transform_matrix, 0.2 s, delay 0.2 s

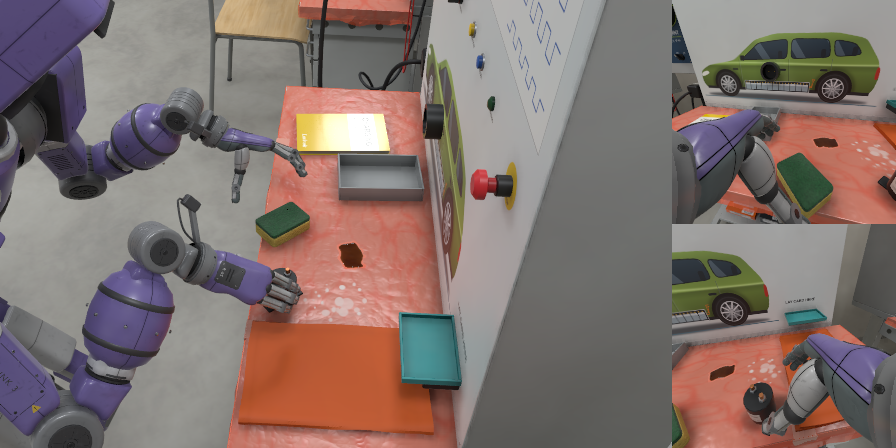R 486 12 918, 25 55 -79, 91 -41 0, 84, tips 15 -2 124, 21 97 126, 4 96 125, -12 97 122. L 464 271 907, 37 -45 -81, -87 -46 -15, 96, tips 15 25 116, 21 -117 117, 4 -118 118, -13 -119 114. Camera 594 -766 1772, 0 74 -68, 100 3 4
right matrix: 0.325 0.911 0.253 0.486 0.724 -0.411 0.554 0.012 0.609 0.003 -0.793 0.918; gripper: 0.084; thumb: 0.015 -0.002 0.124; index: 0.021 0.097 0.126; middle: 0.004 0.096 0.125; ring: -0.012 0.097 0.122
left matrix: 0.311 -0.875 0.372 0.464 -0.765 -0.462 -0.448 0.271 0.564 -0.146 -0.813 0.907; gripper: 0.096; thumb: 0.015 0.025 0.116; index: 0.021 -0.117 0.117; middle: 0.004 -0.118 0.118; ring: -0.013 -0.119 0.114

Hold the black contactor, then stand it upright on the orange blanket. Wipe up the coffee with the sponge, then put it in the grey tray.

right matrix: 0.326 0.912 0.251 0.502 0.724 -0.411 0.554 0.048 0.608 0.002 -0.794 0.871; gripper: 0.064; thumb: 0.015 0.008 0.124; index: 0.021 0.088 0.126; middle: 0.004 0.086 0.125; ring: -0.012 0.086 0.122
left matrix: 0.310 -0.875 0.372 0.489 -0.765 -0.462 -0.449 0.247 0.565 -0.145 -0.812 0.859; thumb: 0.015 0.021 0.118; index: 0.021 -0.113 0.120; middle: 0.004 -0.114 0.121; ring: -0.013 -0.114 0.118
